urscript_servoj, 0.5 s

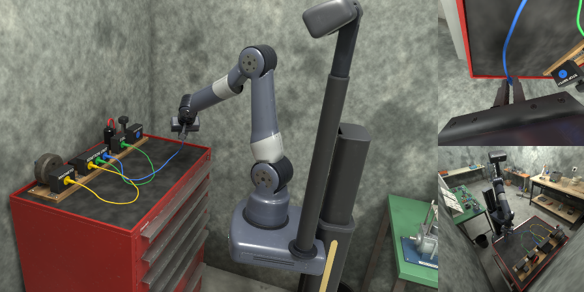R joints 28 21 102 -44 34 72, 437 -297 97, 23 -56 -79, 92 38 0, 11. Torso joints 538. Base. Camera 118 1097 695, 10 -91 -41, -99 -15 8
servoj([0.4862, 0.3682, 1.7826, -0.7592, 0.5968, 1.2487])
rq_move(231)
set_torso([0.538])
set_base([0.000, 0.000, 0.0000])

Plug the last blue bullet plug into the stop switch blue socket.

servoj([0.5784, 0.4141, 1.7022, -0.3543, 0.4093, 0.5114])
rq_move(255)
set_base([0.000, 0.000, -0.0001])
